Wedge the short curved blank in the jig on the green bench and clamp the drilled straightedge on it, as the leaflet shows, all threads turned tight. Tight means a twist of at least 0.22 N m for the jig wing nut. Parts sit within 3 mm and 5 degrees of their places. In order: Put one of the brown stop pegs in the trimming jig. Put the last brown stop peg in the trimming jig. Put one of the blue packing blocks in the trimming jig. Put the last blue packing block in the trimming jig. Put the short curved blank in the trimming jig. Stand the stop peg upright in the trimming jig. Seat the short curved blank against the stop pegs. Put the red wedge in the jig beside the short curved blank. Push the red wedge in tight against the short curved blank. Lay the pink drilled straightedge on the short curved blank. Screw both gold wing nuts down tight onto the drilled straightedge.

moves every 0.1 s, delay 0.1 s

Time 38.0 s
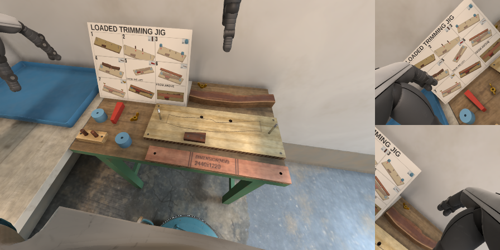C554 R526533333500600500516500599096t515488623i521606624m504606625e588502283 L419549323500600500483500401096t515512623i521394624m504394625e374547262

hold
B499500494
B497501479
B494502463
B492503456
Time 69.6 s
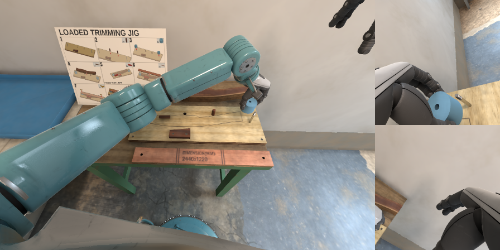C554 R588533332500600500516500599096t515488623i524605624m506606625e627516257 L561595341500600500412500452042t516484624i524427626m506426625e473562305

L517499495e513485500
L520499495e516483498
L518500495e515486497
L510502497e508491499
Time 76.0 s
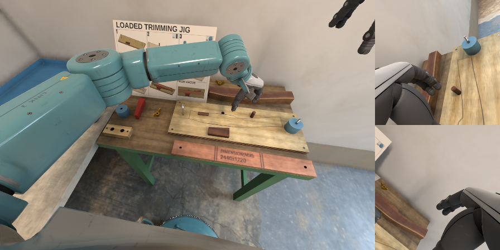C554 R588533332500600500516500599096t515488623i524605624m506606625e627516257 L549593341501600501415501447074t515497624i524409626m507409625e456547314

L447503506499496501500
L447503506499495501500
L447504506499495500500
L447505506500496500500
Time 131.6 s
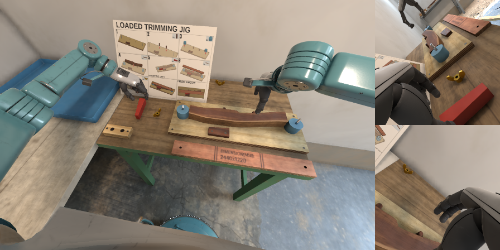C554 R567588336504600501530498595070t515505624i524592625m506588625e620539271 L453610364514599499401514507030t515484624i515422625m506457574e410563301

Ri500497500
Rt500501500
hold
hold
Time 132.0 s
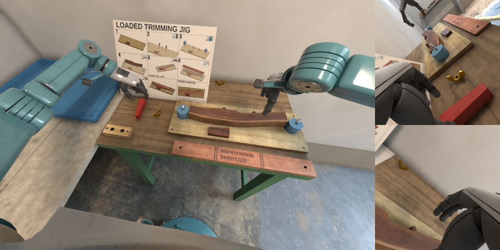C554 R570588336504600500530499595068t515505624i524589625m507588625e621539269 L453610364514599499401514507030t515484624i515422625m506457574e410563301

hold
hold
R501500501
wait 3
L500505500t500495500i500505500
L501511500
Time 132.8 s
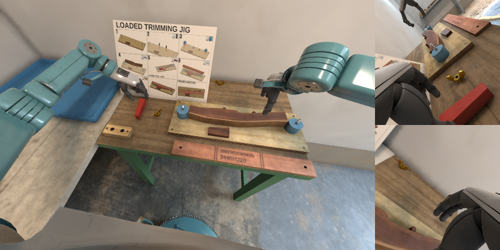C554 R570588336504600500530499595068t515505624i524589625m507588625e621539269 L453610364514599499401514507029t515484624i515422625m506457574e411563301

L501514500t500495500
L501514500t500496500i500504500
L501512500i500504500
L500510500t500497500i500504500
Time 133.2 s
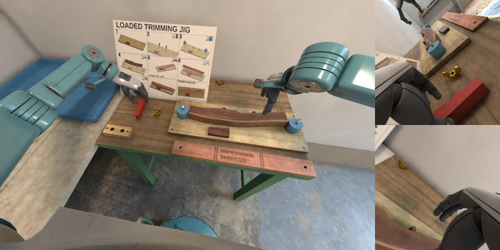C554 R570588336504600500530499595068t515505624i524589625m507588625e621539269 L453616364514599499401514507020t515478624i515428625m506457574e413566301

Lt500497500i500504500
Lt500497500i500504500
L500500500t500497500i500504500
Lt500497500i500504500
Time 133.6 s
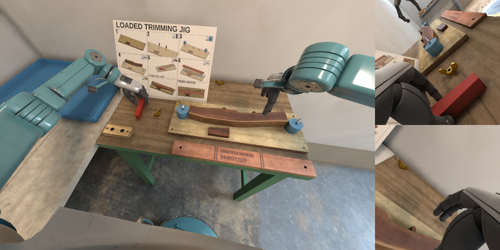C554 R570588336504600500530499595068t515505624i524589625m507588625e621539269 L453618364514599499401514507015t515475624i516432625m506457574e413566301

Lt500496500i500504500
Lt500496500i500504500
Lt500501500i499500500
Lt500494498i500507498m500500499
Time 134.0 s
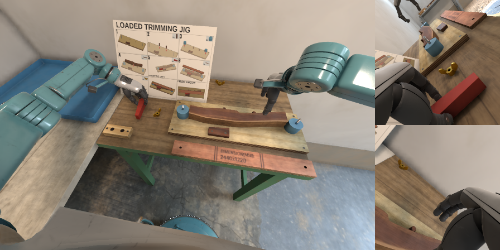C554 R570588336504600500530499595068t515505624i524589625m507588625e621539269 L453618364514599499401514507011t515472624i516435626m506457574e413566301

Lt501486496i502514495m500500497
Lt502481494i503518493
R501501498 L501498499499499500500i503517494m500500497
R506504492500499500500 L504490496500495500500m500500497e485497493
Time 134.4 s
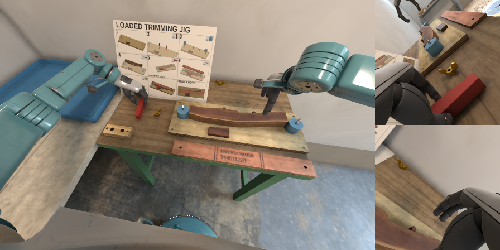C554 R570588336504600500530499595068t515505624i524589625m507588625e622540269 L453618364514599499401514507009t515471624i516438624m506457571e413566301

R513507484 L508482491500490500500m500500497
R519509477500498500500 L515481483500483500500m500500497
R522512474500498501500 L521484477500477500500
R524513472500498501500 L525487474500473500500m500500497
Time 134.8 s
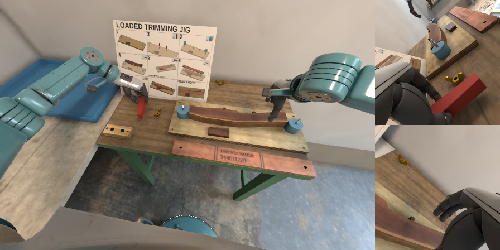C554 R576591329504600501528498596068t515505624i524589625m507588625e629541259 L458612359513599501402513488009t515471624i516438624m506456568e399566292

R525514470500497501500 L529489473500471500500
R526515469499497501500 L532490473500471499500m500500497
R527516469499497501500 L534491473500471499500e494507490
R526516469500497501500 L535493475500470499500e508524494
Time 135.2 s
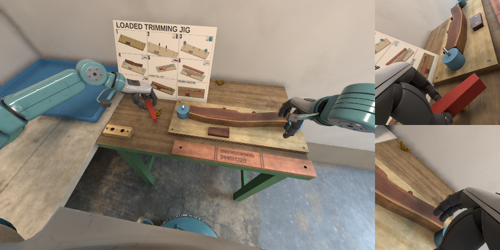C554 R587597316502600500524499597068t515505624i524589625m507588625e637543241 L470608349510599507415513449009t515471624i516437624m506456564e392565285

R527517467500497501500 L537493477500468499500m500499499e522533501
R529518466500497501500 L538493479500465499500
R530520466499497501500 L540494480500464499500
R529521467499497501500 L541496482500464500500
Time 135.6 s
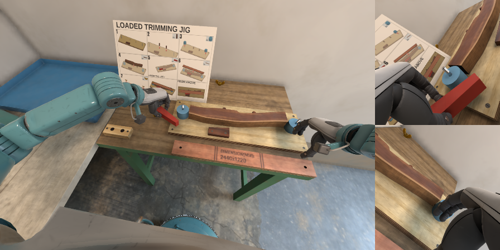C554 R599605302501600501519499598068t515505624i524589625m507588625e640541220 L486605339507599511447513416009t515471624i516437624m506456563e406579288

R523520473 L543499483500464500500
R516517481500499500500 L544502484500465500500
R509511490 L537508487500472501500
L527512491500480501500
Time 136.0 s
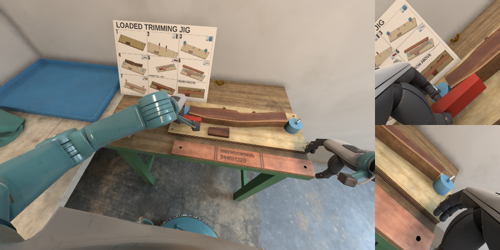C554 R608613292500600500517500599068t515505624i524589625m507588625e639538209 L503605332502599513495513401009t515471624i516437624m506455563e436590292

L514510496500488501500
R499499500
L501501500
hold
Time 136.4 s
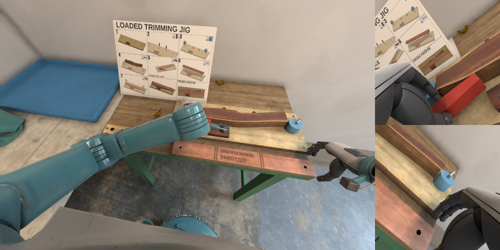C554 R608613292500600500517500599068t515505624i524589625m507588625e639538209 L508608330499599513509513401009t515471624i516437624m506455563e443591292

hold
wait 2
Rt500497501i498504501m499490497
Rt500491500i496510500m498473486
Rt500486499i494512499m499459465
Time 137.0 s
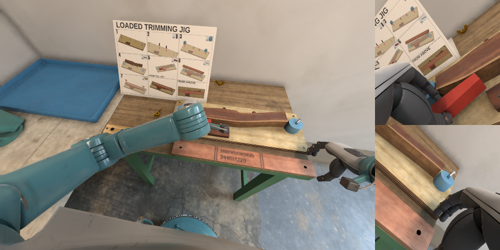C554 R608613292500600500517500599069t515503625i522592626m506582623e639538209 L508608330499599513509513401009t515471624i516437624m506455563e444591292

Rt501487498i494512498m500468459
Rm501485470
Rt500496499i498503499m501496486
Rm501498493
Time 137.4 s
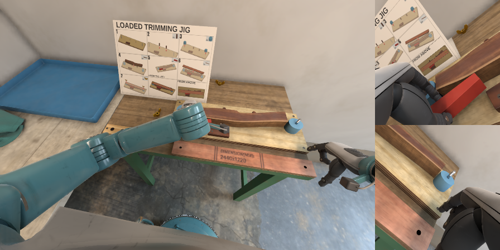C554 R608613292500600500517500599071t515489623i516606624m506544580e639538209 L508608330499599513509513401009t515471624i516437624m506455563e444591292

Rm500500495
hold
hold
hold
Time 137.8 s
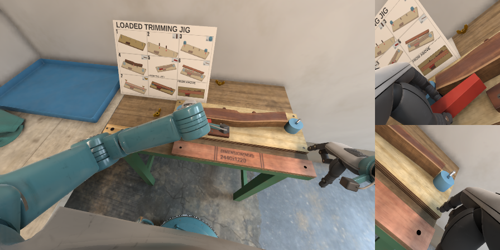C554 R608613292500600500517500599071t515488623i516605624m506544574e639538209 L508608330499599513509513401009t515471624i516437624m506455563e444591292

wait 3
Rt500510502i499490502 L501503502498500499500
Rt500515502i499485502 L502507503496499498500
Rt500515501i500485501 L503509504496499498500
Rt500503501i500497501 L503510503497500498500
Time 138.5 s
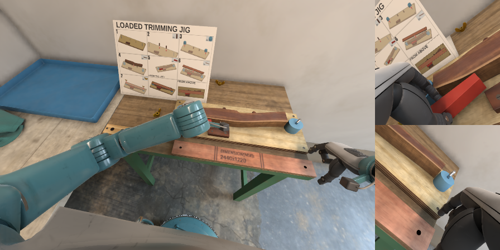C554 R608613292500600500517500599051t515502625i515591626m506544574e639538209 L509611331501600509510509401009t515471624i516437624m506455563e444592291

Rt501514500i501487500m500500498 L501509502
Rt500502499i500498499m501500500 L500507501
Rt500499499i500501499 L500504500
Rt500500499i500500499m500500501
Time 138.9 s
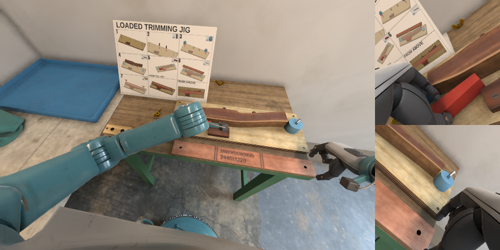C554 R608613292500600500517500599044t515507625i515587625m507544574e639538209 L510614331502600508510507401009t515471624i516438624m506455563e443593290

Rt499500500i500501500
hold
Rt500499500
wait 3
L501500500
hold
hold
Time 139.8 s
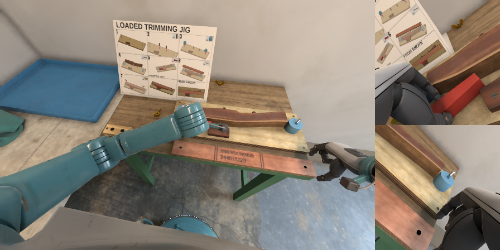C554 R608613292500600500517500599044t515506624i515587625m506544574e639538209 L510614331502600508510508401009t515471624i516437624m506455563e444593290

hold
Lt500491498i501508498
Lt500499500i500501500
Lt500501500i500499500
Lt500501500i500499500
Lt500502500i500498500
Lt500502500i500498500
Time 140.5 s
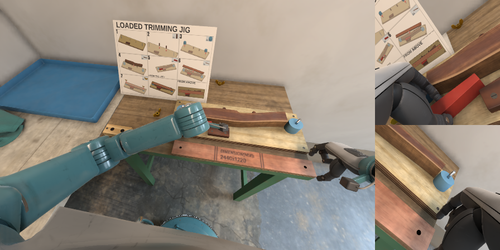C554 R608613292500600500517500599044t515506624i515587625m506544574e639538209 L510614331502600508510508401013t515474624i516435625m506455563e444593290

Lt500506500i500494500m500501504
Li500494500m500500506
Lm500500506
Lm500500506
L496500499500501500500i499499500m500501505
